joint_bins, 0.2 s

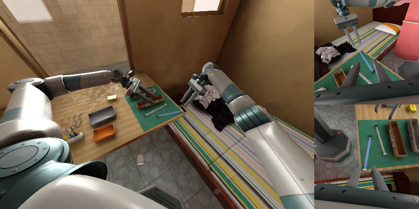R joints 74 -2 -57 45 -98 100 -88, 688 86 80, -31 35 -88, 75 66 0, 36. L joints 69 72 -77 109 -56 47 -57, 575 270 136, 22 -78 -59, -96 -28 0, 48. Torso joints 644. Camera 130 37 590, 64 30 -70, 42 -91 0

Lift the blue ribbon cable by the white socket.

123 130 126 135 125 124 132 72 128 128 128 128 128 128 128 96 128
